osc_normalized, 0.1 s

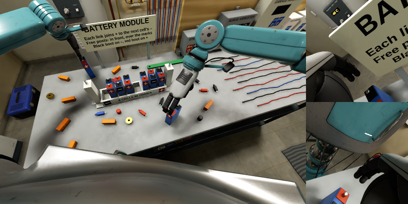R 351 -48 161, 0 0 -100, -81 58 0, 78, tips 16 0 125, 24 93 126, 7 94 126. L 580 449 159, 0 0 -100, -76 -65 0, 78, tips 15 0 125, 24 -93 126, 6 -93 126. Base. Camera 118 9 538, 51 7 -86, 14 -99 0

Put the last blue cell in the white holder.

[0.000, 0.000, 0.000, 0.000, 0.000, 0.000, -0.64, 0.000, 0.000, 0.000, 0.000, 0.000, 0.000, 0.000, 0.000, 0.000, 0.000, 0.000, -0.050, -0.007, -0.001, 0.000, -0.62, 0.000, 0.000, 0.000, 0.000, 0.000, 0.000, 0.000, 0.000, 0.000, 0.000, 0.000, 0.000]
